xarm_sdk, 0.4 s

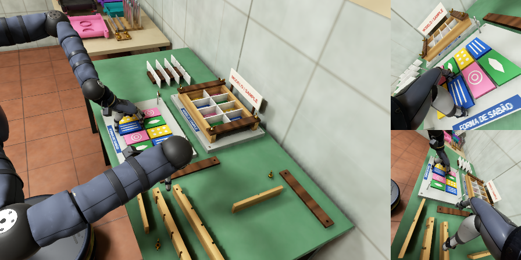R 460 -474 172, 1 0 -100, 57 82 1, 95, tips 15 -8 124, 24 101 126, 7 102 125, -10 40 66, -21 39 60. L 504 -112 38, 0 2 -100, -99 17 0, 82, tips 15 1 125, 24 -95 125, 7 -96 125, -10 -43 56, -22 -42 51. Base. Camera 181 -884 801, 48 55 -68, 80 -59 9
right.set_servo_cartesian([459.8, -473.9, 172.3, 179.7, 0.2, 145.0])
right.set_gripper_position(840)
right.move_thumb(14.8, -8.4, 124.1)
right.move_index(23.9, 101.1, 125.9)
right.move_middle(6.7, 101.8, 125.3)
right.move_ring(-9.9, 40.4, 66.0)
right.move_little(-21.0, 39.2, 59.6)
left.set_servo_cartesian([504.2, -112.4, 37.8, 180.0, 1.0, -99.8])
left.set_gripper_position(724)
left.move_thumb(15.1, 1.2, 124.6)
left.move_index(23.8, -95.4, 125.4)
left.move_middle(6.5, -95.7, 124.9)
left.move_ring(-10.1, -43.1, 55.7)
left.move_little(-21.8, -41.9, 50.5)
base.move(0.0, 0.0, 0.0)

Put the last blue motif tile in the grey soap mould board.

right.set_servo_cartesian([459.8, -473.8, 172.3, 179.7, 0.3, 145.0])
right.set_gripper_position(839)
right.move_thumb(14.9, -7.7, 124.8)
right.move_index(24.0, 102.0, 125.8)
right.move_middle(6.7, 102.0, 125.3)
right.move_ring(-9.9, 40.4, 65.6)
right.move_little(-21.1, 39.3, 59.3)
left.set_servo_cartesian([504.1, -111.9, 37.6, 180.0, 1.0, -99.8])
left.set_gripper_position(782)
left.move_thumb(15.4, 5.0, 124.4)
left.move_index(24.5, -99.2, 125.5)
left.move_middle(6.5, -99.4, 124.9)
left.move_ring(-10.2, -43.3, 55.5)
left.move_little(-21.4, -41.9, 50.5)
